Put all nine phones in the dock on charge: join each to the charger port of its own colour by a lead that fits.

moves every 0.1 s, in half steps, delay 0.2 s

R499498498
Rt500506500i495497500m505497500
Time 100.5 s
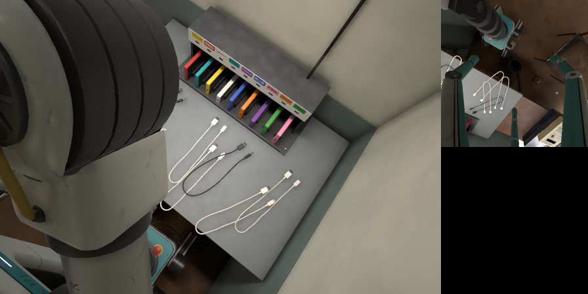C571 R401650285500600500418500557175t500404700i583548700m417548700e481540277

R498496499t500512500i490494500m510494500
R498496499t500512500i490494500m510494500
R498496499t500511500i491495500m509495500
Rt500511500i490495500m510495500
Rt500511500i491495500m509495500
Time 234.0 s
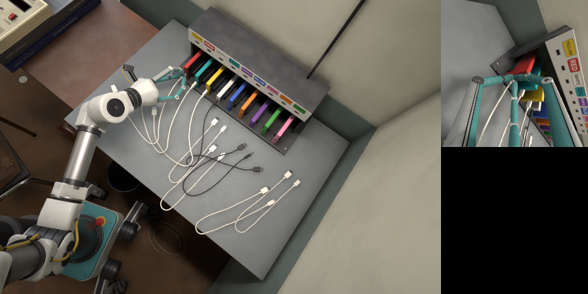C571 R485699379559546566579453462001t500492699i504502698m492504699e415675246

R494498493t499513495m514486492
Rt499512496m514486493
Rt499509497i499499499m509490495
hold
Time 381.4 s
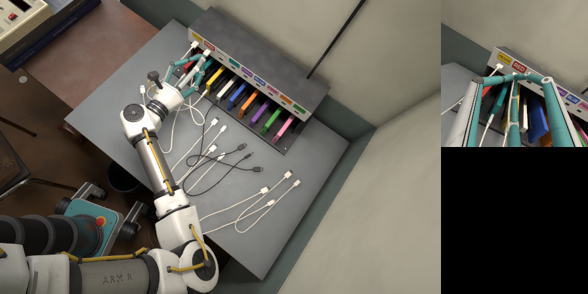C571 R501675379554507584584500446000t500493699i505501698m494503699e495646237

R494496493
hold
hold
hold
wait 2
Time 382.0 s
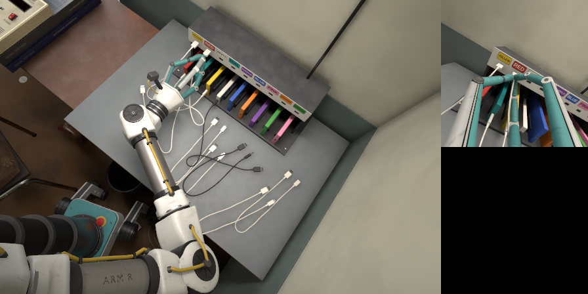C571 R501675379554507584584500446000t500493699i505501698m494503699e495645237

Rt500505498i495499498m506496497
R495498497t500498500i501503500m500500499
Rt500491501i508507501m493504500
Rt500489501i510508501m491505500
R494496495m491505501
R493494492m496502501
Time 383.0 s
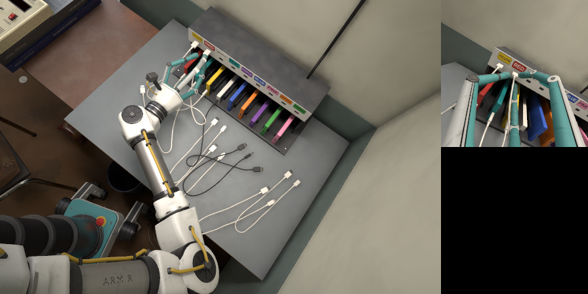C571 R500675377554507584584500446024t500482700i516509699m484509700e495645235

R489478462501490512500t500505499i495497499m506497498
R493482469503482524500t500502500i499499500m501499500
R501486477504476534500
R505488480505474538500
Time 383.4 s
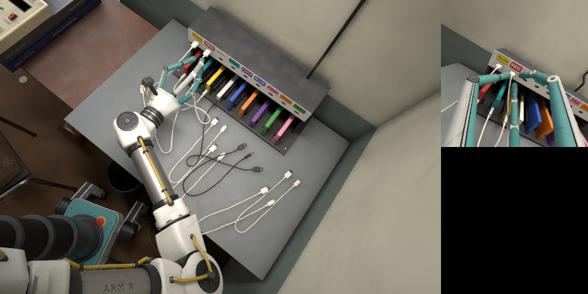C571 R498672372553508585585502447019t500484699i514508699m486508699e497642231

R505490480506472540500t500499500
R506490479506472540500
R508490477504470541500
R510490476504468541500
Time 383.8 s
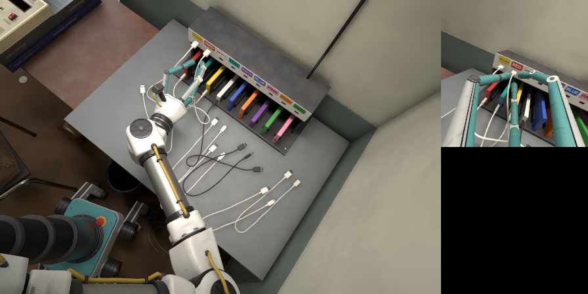C571 R498671369539514591589520459019t500484700i514508699m486508700e505632224

R511490474503468539500
R510492472505468538500
R511492467505466538500
R511494466504466536500
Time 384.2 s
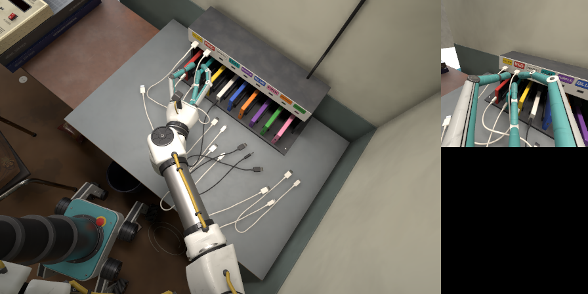C571 R499670366517518597587543477020t500483700i514508699m486508700e511617216

R508492471503468530500
R510496470500474523500
R510494476501478518500e399626427
R520500467498482515500e354672430
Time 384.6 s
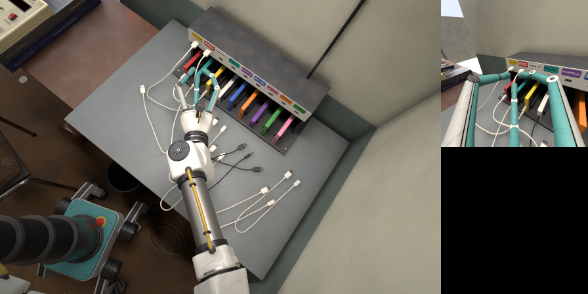C571 R499669361495516599580560495020t500483700i514508699m486508700e508617207

R535506442498478515500
R550512414498472513500
R556506392499470502500
R557500383499472488500
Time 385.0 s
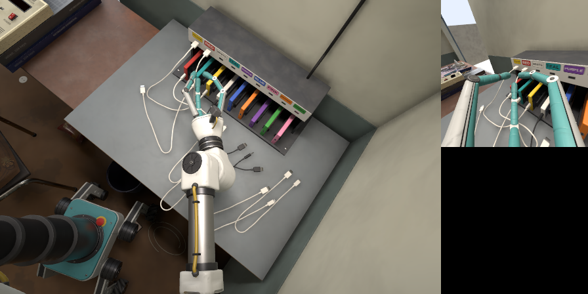C571 R502670356482516597574567503020t500483700i514508699m486508700e487640198

R555500384496482472500
R553504391493492462500
R547510403490502457500
R541512413489510455500
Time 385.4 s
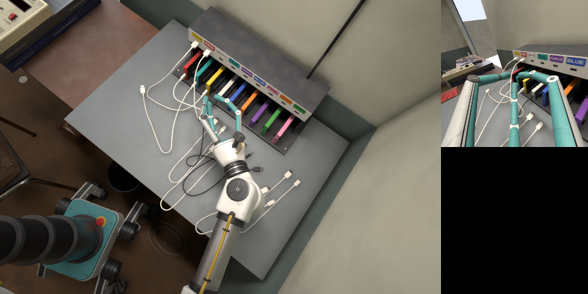C571 R510671337471519594578562511020t500483700i514508699m486508700e481641191

R536514425486516454500
R534516432487520456500
R530516439485522456500
R527518444484526459500
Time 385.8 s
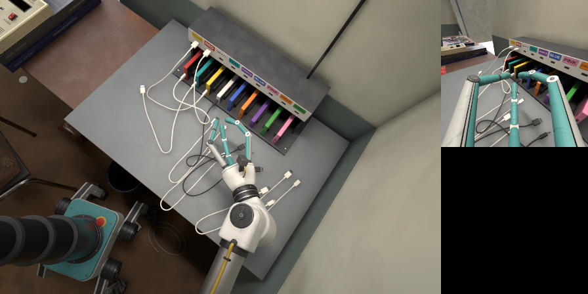C571 R517674325480530593589545505020t500483700i514508699m486508700e478637183

R523518450482528461500e466470449
R520518455484530465500e443504463
R518516461482532468500
R517518466481534470500
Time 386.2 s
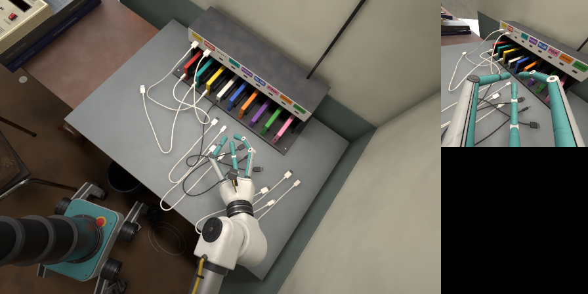C571 R523679315500542591597523489020t500483700i514508699m486508700e474630173

R516520470479538473500
R517522474480540475500
R514526477479544479500
R515526479478544483500
